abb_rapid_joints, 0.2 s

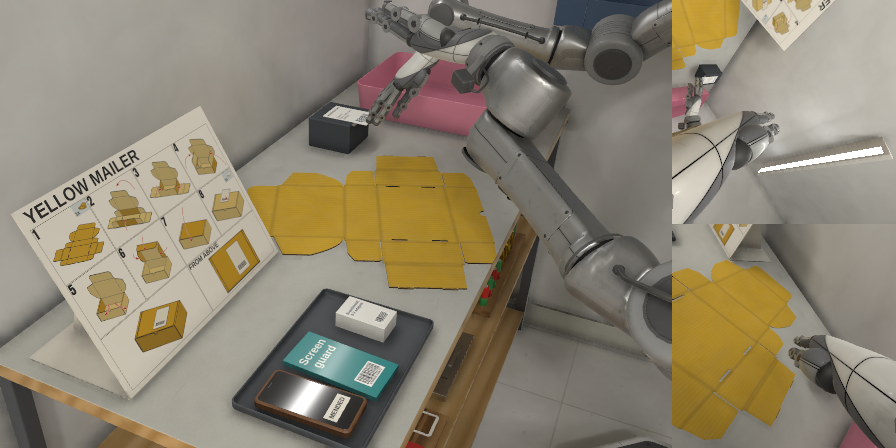R joints 43 13 -6 60 25 -83 -20, 737 -263 914, -27 -16 -95, 82 49 -31, 38, tips 30 105 101, 28 152 109, 5 165 110, -19 156 105. L joints 9 47 -24 121 -70 -18 -62, 581 230 1322, 52 -17 84, -73 41 54, 38, tips 30 -105 101, 29 -152 109, 5 -166 110, -19 -157 105. Torso joints 881. Base. Camera 210 1111 1512, 40 -75 -52, -88 -48 2
T_ROB_R: MoveAbsJ [42.9,13.2,-5.6,60.4,24.7,-82.7,-19.9], vmax, fine, tool0;
T_ROB_R: g_MoveTo 37.8;
T_ROB_R: Set_thumb [30.4,104.7,101.1];
T_ROB_R: Set_index [28.4,151.8,108.7];
T_ROB_R: Set_middle [4.6,165.4,109.9];
T_ROB_R: Set_ring [-19.0,156.0,105.4];
T_ROB_L: MoveAbsJ [8.7,46.9,-23.7,121.3,-69.9,-18.5,-62.0], vmax, fine, tool0;
T_ROB_L: g_MoveTo 37.8;
T_ROB_L: Set_thumb [30.4,-104.7,101.1];
T_ROB_L: Set_index [28.9,-151.7,108.9];
T_ROB_L: Set_middle [4.6,-165.8,109.9];
T_ROB_L: Set_ring [-19.2,-156.9,105.4];
Set_torso [880.9];
Set_base [0.0,0.0,0.0];

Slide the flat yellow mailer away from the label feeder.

T_ROB_R: Set_thumb [30.2,104.9,101.3];
T_ROB_R: Set_index [28.7,154.4,104.1];
T_ROB_R: Set_middle [4.7,165.6,110.2];
T_ROB_R: Set_ring [-19.0,156.1,105.3];
T_ROB_L: MoveAbsJ [7.5,40.5,-29.0,118.8,-57.3,-39.3,-47.2], vmax, fine, tool0;
T_ROB_L: g_MoveTo 38.0;
T_ROB_L: Set_thumb [30.2,-104.9,101.3];
T_ROB_L: Set_index [28.7,-154.9,104.9];
T_ROB_L: Set_middle [4.8,-165.5,109.6];
T_ROB_L: Set_ring [-19.1,-156.4,105.9];
